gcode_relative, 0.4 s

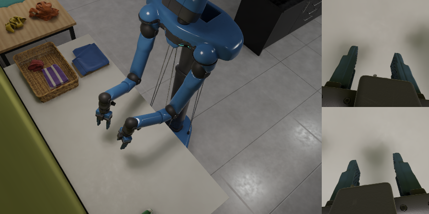R 596 -81 996, 27 14 -95, 38 -92 -3, 56. L 595 98 996, 28 -13 -95, -37 -93 2, 56. Base. Camera 1031 722 2554, -44 -35 -83, -71 70 8

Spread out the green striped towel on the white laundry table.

M100 (base) 11.8 121.8 1.3
